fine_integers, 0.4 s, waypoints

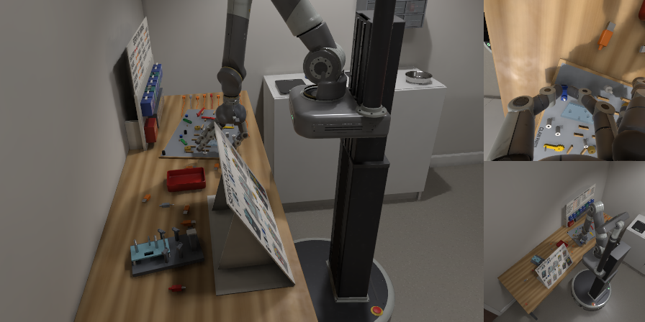R 384 -93 898, 7 1 -100, 97 21 7, 6, tips 0 -15 175, 30 121 160, 0 14 177, -30 121 161. Base. Camera 289 1281 1611, 3 -87 -50, -100 -2 -4
38394,-9278,89754,19427,24075,817,593,0,-1520,17516,3034,12099,15996,0,1403,17709,-3034,12061,16056,0,0,0

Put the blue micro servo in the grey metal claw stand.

38416,-9281,90738,19426,24073,817,0,0,555,16420,3034,10797,16961,0,-1885,15905,-3034,10832,16933,-7,0,1
